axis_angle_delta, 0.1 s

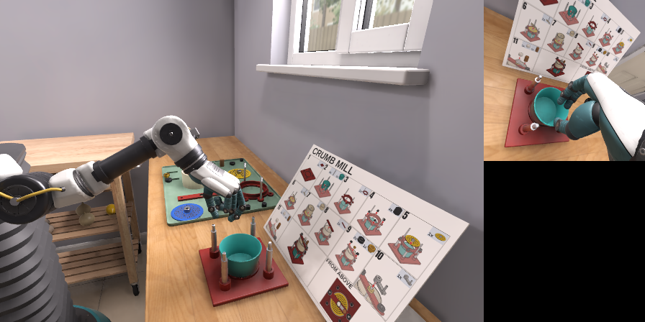R 587 -452 154, 0 0 -100, 81 -58 0, 22, tips 15 28 124, 24 65 125, 6 65 125, -10 41 66, -21 40 59. Base. Camera 361 -925 490, 47 81 -36, 87 -50 1

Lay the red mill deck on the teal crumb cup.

position: 0.0 -0.1 0.0; gripper: 2.3; thumb: 0.0 0.0 0.0; index: 0.0 0.0 0.0; middle: 0.0 0.0 0.0; ring: 0.0 0.0 0.0; little: 0.0 0.0 0.0
base: 1.5 -0.6 3.5
